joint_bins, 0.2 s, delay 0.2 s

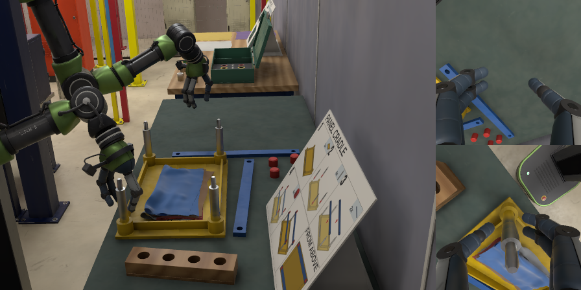R joints -23 -19 127 -31 -84 -127, 367 -160 94, -2 2 -100, -83 56 2, 41, tips 0 -30 145, 12 29 147, -12 29 146. L joints 26 7 107 -19 -79 -152, 490 456 132, 0 0 -100, 56 83 -1, 60, tips 0 39 145, 12 -38 146, -12 -38 147. Torso joints 717. Base. Camera 671 -1145 668, -7 91 -40, 100 6 -4

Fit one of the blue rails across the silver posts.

128 132 139 128 115 120 85 128 128 128 128 128 128 128 128 128 128 128 128 128 128 128 123 128 128 128 128 128 128 128 128 128 128 128 128 128
